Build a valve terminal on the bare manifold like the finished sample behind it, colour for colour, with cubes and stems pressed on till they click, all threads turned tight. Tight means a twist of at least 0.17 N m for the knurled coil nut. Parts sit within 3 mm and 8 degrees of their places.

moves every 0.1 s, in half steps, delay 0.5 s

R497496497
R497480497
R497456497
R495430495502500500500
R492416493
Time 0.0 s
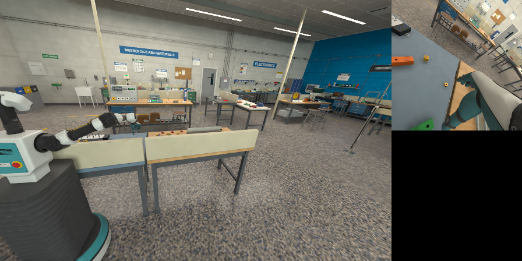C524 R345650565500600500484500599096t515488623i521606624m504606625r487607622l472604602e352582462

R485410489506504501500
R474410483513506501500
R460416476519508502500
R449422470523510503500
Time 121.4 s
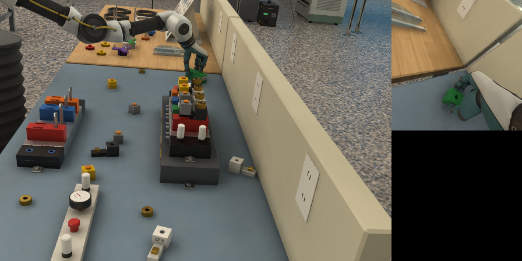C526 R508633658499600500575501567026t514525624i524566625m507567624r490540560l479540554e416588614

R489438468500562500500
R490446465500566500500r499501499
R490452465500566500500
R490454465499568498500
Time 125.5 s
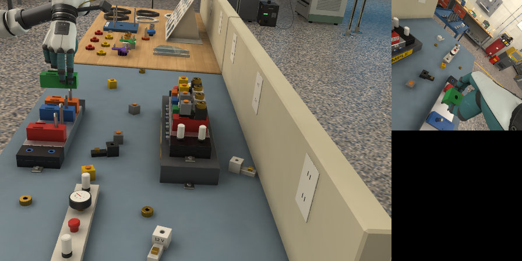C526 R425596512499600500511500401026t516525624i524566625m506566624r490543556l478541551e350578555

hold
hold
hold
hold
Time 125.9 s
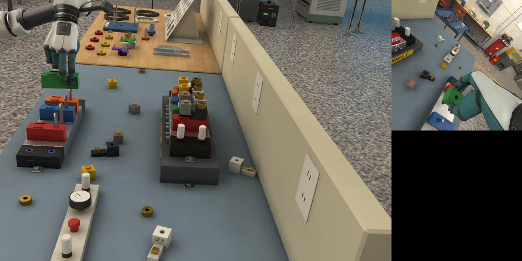C526 R426596512499600500511500401026t516525624i524566625m506566624r490543556l478541551e350578555

hold
Rt502529490
hold
hold
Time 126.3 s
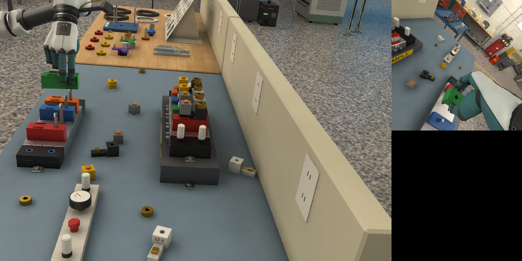C526 R426596512499600500511500401026t515525624i524566625m506566625r490543556l478541551e350578555

R485512492501502502500
R475530481501506502500
R470538475501506502500
R474532479501506502500
R484522490
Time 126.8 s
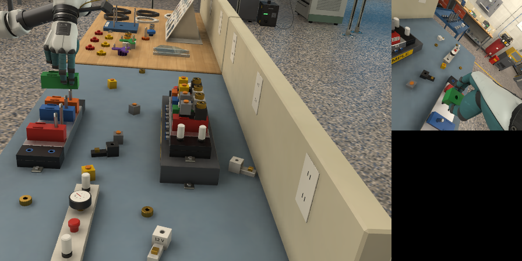C526 R426596512499600500511500401026t515525624i524566625m506567625r490543556l478541551e350578555

R492514497
R496510502
R496514502
R496530502
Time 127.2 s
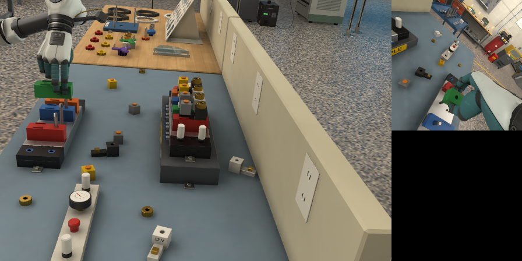C526 R422603508498600501508501400026t515525624i524566625m506567625r490543556l478541551e348582552

R496544502
R496546502
R496538502
R496528502
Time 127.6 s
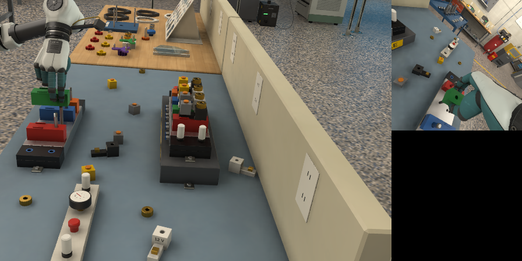C526 R421607507498600501507501400026t514525624i524566625m506567625r490543556l478541551e346585550

R496518502
R496512502
R496510502
R496508502500494500500
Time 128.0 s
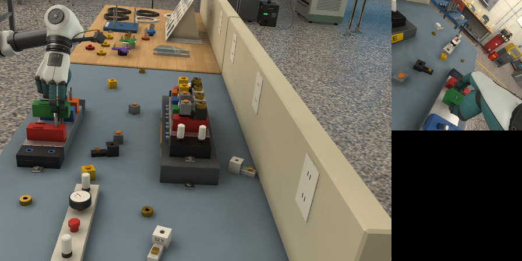C526 R421616507497600501507501400026t515525624i524566625m506567625r490543556l478541551e344589550

R496506502500488500500
R496504502500494500500
R496500502500506500500
R496500502500512500500
